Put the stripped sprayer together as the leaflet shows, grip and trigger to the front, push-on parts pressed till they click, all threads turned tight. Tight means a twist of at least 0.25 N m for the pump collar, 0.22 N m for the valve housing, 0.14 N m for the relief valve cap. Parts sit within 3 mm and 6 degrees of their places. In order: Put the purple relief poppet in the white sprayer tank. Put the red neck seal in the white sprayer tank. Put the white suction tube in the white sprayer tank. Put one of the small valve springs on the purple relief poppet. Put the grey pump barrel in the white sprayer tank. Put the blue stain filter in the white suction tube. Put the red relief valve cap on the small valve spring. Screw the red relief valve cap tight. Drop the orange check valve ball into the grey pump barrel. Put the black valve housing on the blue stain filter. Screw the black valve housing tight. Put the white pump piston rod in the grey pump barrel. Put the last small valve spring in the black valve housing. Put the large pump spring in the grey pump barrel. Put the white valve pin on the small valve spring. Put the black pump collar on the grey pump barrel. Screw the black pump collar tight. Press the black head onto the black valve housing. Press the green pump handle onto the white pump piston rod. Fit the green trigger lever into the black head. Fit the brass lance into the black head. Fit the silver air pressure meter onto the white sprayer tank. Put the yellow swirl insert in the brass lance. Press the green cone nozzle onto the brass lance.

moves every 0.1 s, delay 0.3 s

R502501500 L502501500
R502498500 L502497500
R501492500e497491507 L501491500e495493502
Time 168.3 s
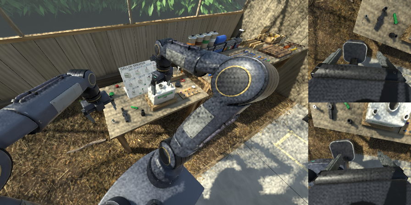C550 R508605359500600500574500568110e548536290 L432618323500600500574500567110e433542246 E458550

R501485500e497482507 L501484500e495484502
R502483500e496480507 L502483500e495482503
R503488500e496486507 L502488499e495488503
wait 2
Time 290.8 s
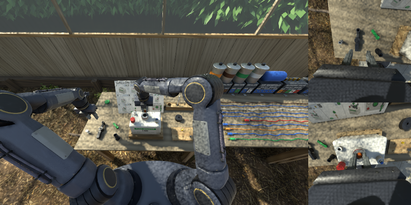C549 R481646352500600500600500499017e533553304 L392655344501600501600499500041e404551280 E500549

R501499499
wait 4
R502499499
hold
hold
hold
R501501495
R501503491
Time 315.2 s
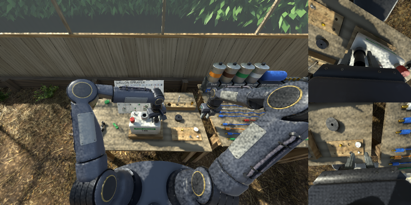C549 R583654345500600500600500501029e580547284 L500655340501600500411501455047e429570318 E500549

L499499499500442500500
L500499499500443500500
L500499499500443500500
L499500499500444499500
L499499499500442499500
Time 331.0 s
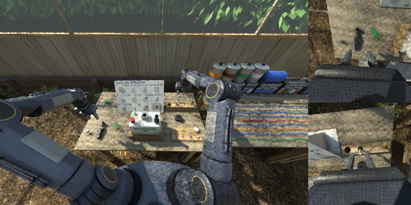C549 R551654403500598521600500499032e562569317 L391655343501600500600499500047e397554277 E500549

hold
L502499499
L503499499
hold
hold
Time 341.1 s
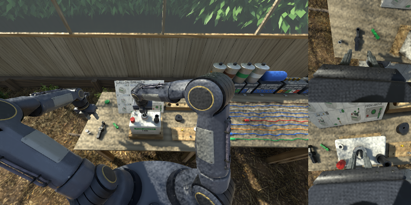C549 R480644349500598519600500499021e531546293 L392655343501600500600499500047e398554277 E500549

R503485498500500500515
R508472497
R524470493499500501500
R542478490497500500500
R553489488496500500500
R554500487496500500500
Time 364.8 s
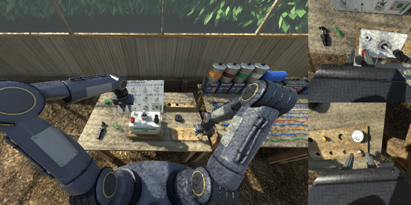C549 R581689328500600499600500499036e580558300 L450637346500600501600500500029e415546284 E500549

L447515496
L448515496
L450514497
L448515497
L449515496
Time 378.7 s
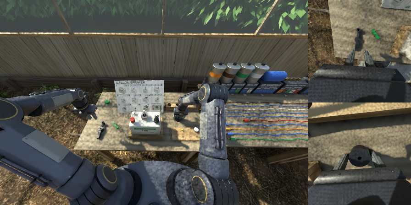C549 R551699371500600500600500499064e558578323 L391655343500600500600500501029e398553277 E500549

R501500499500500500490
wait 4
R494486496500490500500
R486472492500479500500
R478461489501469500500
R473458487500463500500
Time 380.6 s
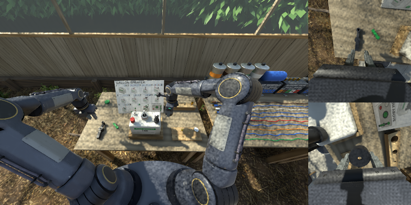C549 R522655358500600500517500599061e560554305 L391655343500600500600500501029e398553277 E500549

R471464486500459500500
R471471486500459500500
R471480486500459500500
R472489486499458500500
R474495487500458500500e495508511
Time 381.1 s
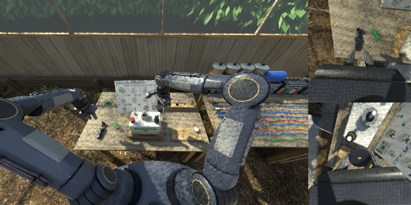C549 R507634351501600500445500583061e560549299 L391655343500600500600500501029e398553277 E500549

R475499487500459501500
R474502486500461501500
R473505486500463500500
R476508488500466500500
R481509490500471501500
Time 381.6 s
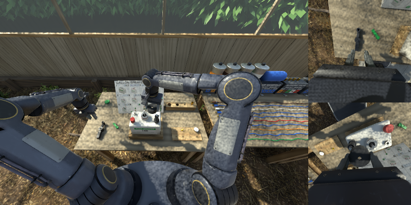C549 R492630344500600500402500522061e557552303 L391655343500600500600500501029e398553277 E500549

R489506493500482501500
R496502496
R499500498500499500500
hold
hold
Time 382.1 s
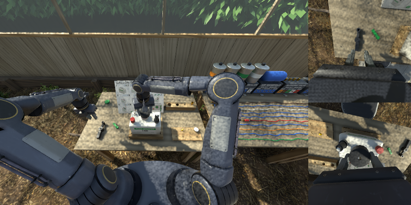C549 R482634339500600500404500474061e552556308 L391655343500600500600500501029e399553277 E500549

hold
hold
hold
hold
R502499499
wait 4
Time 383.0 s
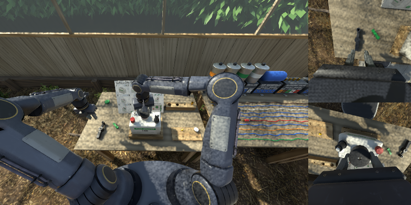C549 R482634339500600500404500473061e551556308 L391655343500600500600500501029e398553277 E500549

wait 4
R500500505
R498501511
R497502514
R498503513
R498502513
R498502512
R499502508
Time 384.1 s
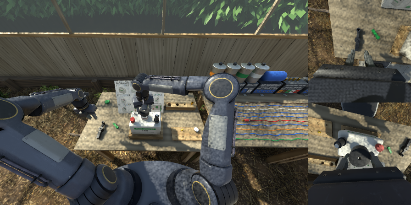C549 R481635343500600500404500473061e550558310 L391655343500600500600500501029e398553277 E500549

R500503502
R501509499
R501515499
R501516499
R501511499
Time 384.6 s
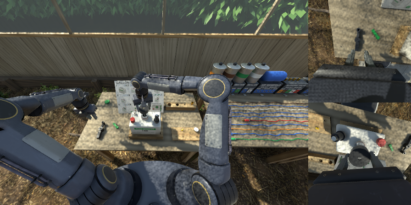C549 R480636348500600500404500473061e548561313 L391655343500600500600500501029e399553277 E500549

R502508499
R501506499
R501503499
hold
R501499499
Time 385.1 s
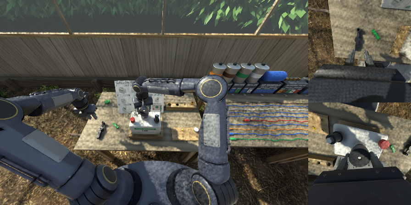C549 R480643348500600500404500473061e547563314 L391655343500600500600500501029e399553277 E500549

hold
R501500499
R500505499
R500511498
R500513498
R501513499
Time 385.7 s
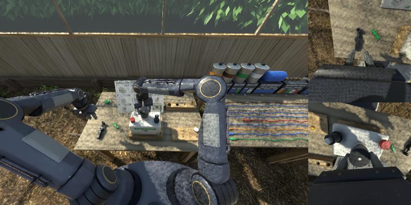C549 R480645348500600500404500473061e547563315 L391655343500600500600500501029e398553277 E500549

R502511500
R501509500
R501505499
hold
hold
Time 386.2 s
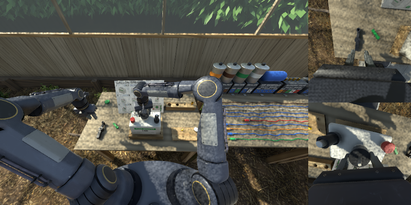C549 R480651348500600500404500473061e546565316 L391655343500600500600500501029e399553277 E500549

R501501499500523500500
R501501499500547500500
R501501499500558500500
R501501499500557500500
R501501499500557500500
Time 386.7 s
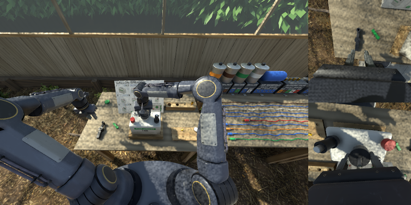C549 R480652348500600500400500495061e546565316 L391655343500600500600500501029e398553277 E500549

R501501499500557500500
R501501499500558500500
R501501499500558500500
R501501499500559500500
R501501499500557500500
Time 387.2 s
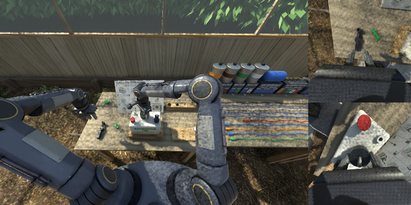C549 R480652348500600500445500583061e540559311 L391655343500600500600500501029e398553278 E500549

R501501499500557500500
R501501499500558500500
R501501498500559500500
R501501498500558500500
R500501498500558500500
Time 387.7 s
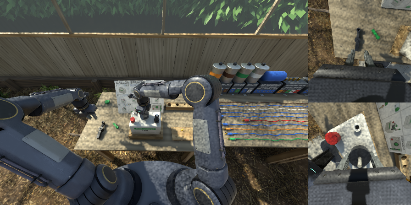C549 R480652348500600500545500589061e534555306 L391655343500600500600500501029e398553278 E500549

R500501498500557500500
R500501499500557500500
R500501499500558500500
R500501499500559500500
R500501499500559500500
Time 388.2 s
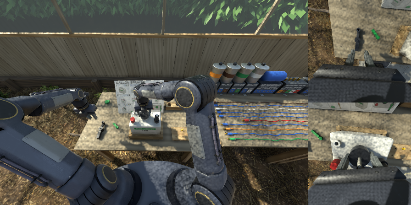C549 R480652348500600500600500507061e526552300 L391655343500600500600500501029e398553277 E500549

R500501499500559500500
R500501499500558500500
R500501499500557500500
R500501499500554500500
R500501499500534500500
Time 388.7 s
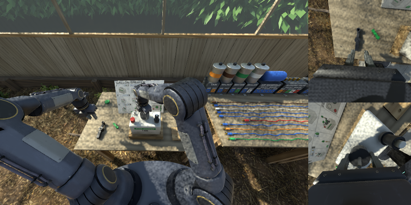C549 R480653349500600500555500416061e517551294 L391655343500600500600500501029e398553278 E500549

R500501499500514500500
hold
hold
R500500499500500500511
hold
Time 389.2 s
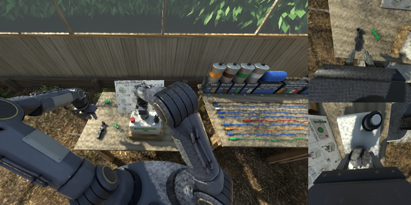C549 R480653349500600500496500400061e510552289 L391655343500600500600500501029e398553278 E500549

hold
hold
R501500498500496500500
R501499498500477500500
R501499499500456500500
R501499500500444501500
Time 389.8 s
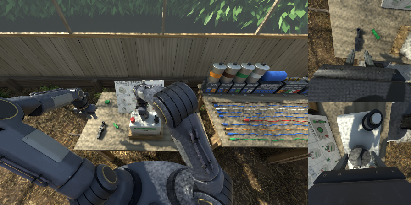C549 R480653348500600500497500400072e510552289 L391655343500600500600500501029e399553277 E500549

R501499499500443500500
R501499499500443500500
R501499499500443500500
R502500499500443500500
R501499499500442500500
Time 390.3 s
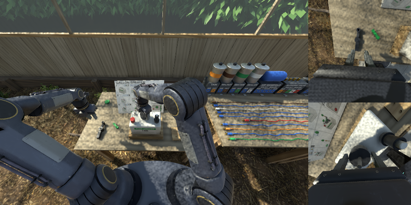C549 R480653348500600500573500431072e517551294 L391655343500600500600500501029e399553277 E500549

R501499499500443500500
R501499499500443500500
R501500499500443500500
R501500499500442500500
R501499499500444500500
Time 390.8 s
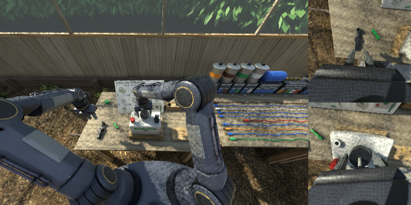C549 R480653348500600500596500528072e526552300 L391655343500600500600500501029e399553277 E500549

R501499499500444500500
R501499499500443500500
R501500499500444500500
R501500499500443500500
R501499499500443500500
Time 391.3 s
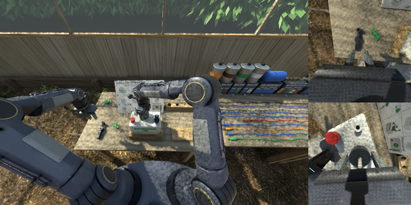C549 R480653348500600500523500597072e534555306 L391655343500600500600500501029e399553277 E500549

R501499499500443500500
R501499499500442500500
R501500499500442500500
R501499499500443500500e512514512
R501499499500443500500
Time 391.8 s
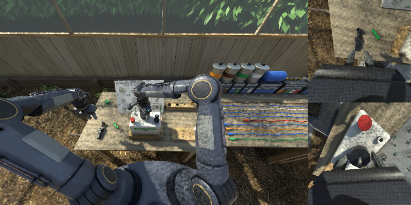C549 R480653348500600500428500569072e540560311 L391655343500600500600500501029e399553277 E500549

R501500499500446500460
R501500499500467500460 L501499499
R501499499500487500460
hold
R501499499500500500460
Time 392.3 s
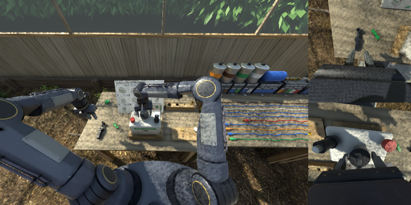C549 R480653348500600500403500477072e546566317 L391655343500600500600500501029e399553277 E500549

R501499499500501500490
R501499499500504501490
R501500499500523501490
R501500499500545500500
R501500499500556500500
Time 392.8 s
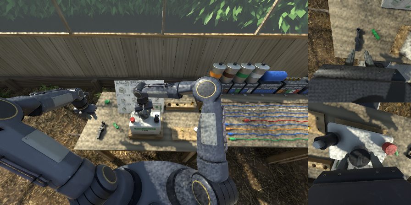C549 R480652348500600500404500473061e546566317 L391655343500600500600500501029e399553277 E500549

R501500499500557501500
R501500499501557500500
R501500499501557500500
R501500499501557500500
R501500499501557500500
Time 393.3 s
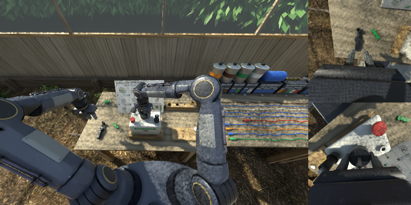C549 R480653348500600500416500554061e543562314 L391655343500600500600500501029e399553277 E500549

R501500499501557500500
R501500499501557500500
R501500499501557500500
R501500499501557500500
R501500499501557500500
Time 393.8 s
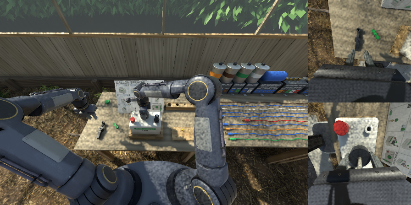C549 R480653348500600500504500600061e536557308 L391655343500600500600500501029e399553277 E500549

R501500499501557500500
R501500499501557499500
R501500499500558499500
R501500499500556499500
R501500499500557499500
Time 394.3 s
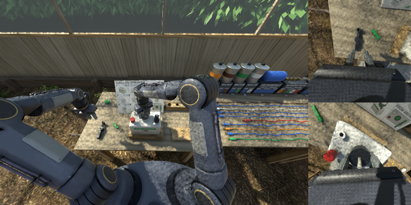C549 R480653348500600500589501546061e529553303 L391655343500600500600500501029e399553277 E500549

R501500499500557499500
R501500499500558499500
R500500499500558499500
R500500499500557499500
R500500499500556499500
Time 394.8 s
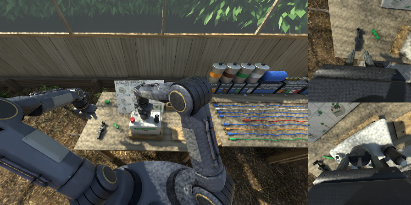C549 R480653348499600500585501447061e521551297 L391655343500600500600500501029e399553277 E500549

R500500499499554500500
R500500499499534500500
hold
R500499499500502500500
hold
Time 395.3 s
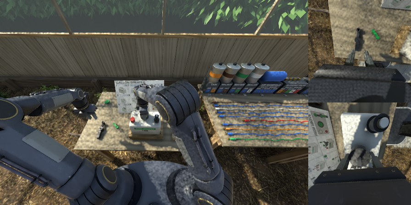C549 R480653349500600501502501400061e512552290 L391655343500600500600500501029e399553278 E500549

hold
R500499499499499500511
hold
hold
hold
R502500499500496500500
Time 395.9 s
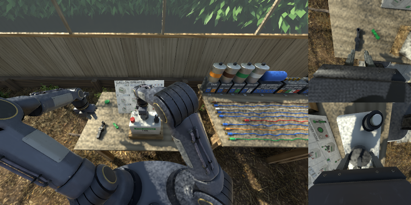C549 R480653349500600501497501400061e510552289 L391655343500600500600500501029e399553277 E500549

R502500499500476500500
R501499498500455500500
R501499499500446500500
R501499499500444500500
R501499500500443500500
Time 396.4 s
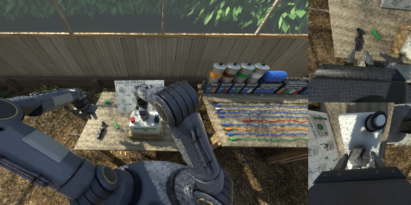C549 R480653348500600500511500401072e512552291 L391655343500600500600500501029e399553277 E500549

R501499499500443500500
R501500499500443500500
R501500499500443500500
R501499499500443500500
R502499499500443500500
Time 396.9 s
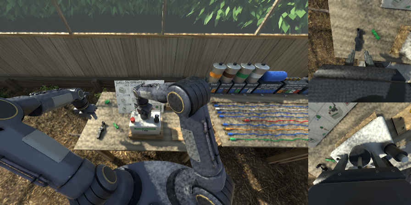C549 R480653348500600500591500458072e521552297 L391655343500600500600500501029e399553277 E500549

R502499499500443500500
R501499499500443500500
R500499499500443500500
R501500499500443500500
R501500499500443500500
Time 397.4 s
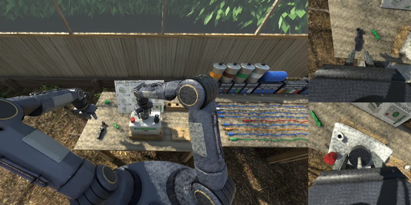C549 R480653348500600500582500558072e529554303 L391655343500600500600500501029e399553277 E500549

R501500499500443500500
R501499499500444500500
R501499499500444500500
R501499499500443500500
R501500499500442500500
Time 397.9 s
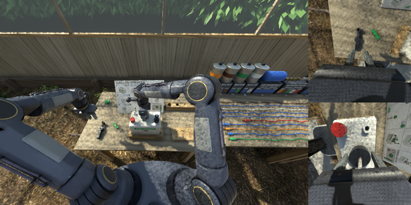C549 R480653348500600500491500600072e537557309 L391655343500600500600500501029e399553277 E500549

R501500499500443500500
R501499499500443500500
R501499499500442500500
R501500499500446500460
R501500499500467500460
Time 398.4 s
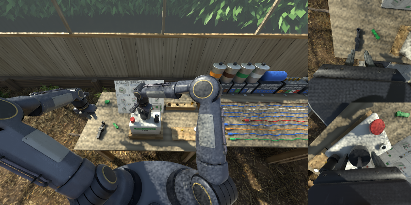C549 R480653348500600500410500543072e543562314 L391655343500600500600500501029e399553277 E500549

R501499499500487500460
hold
R501499499500501501460
R501499499500501501490
R501500499500504500490
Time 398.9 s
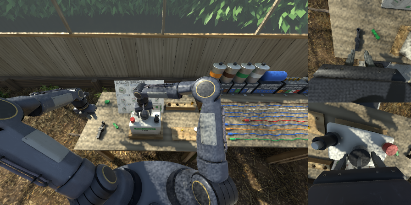C549 R480653348501600500404501472064e546566317 L391655343500600500600500501029e399553277 E500549

R501500499500523500490e498499499
R501500499500544501500
R501500499501555500500
R501500499501558500500
R501500499501557500500
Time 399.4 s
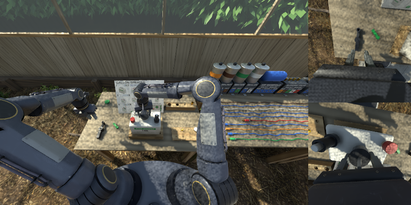C549 R480653348501600500401501485061e546566317 L391655343500600500600500501029e399553277 E500549

R501500499501557500500
R501500499501557500500
R501500499501557500500
R501500499501558500500
R501500499501557500500
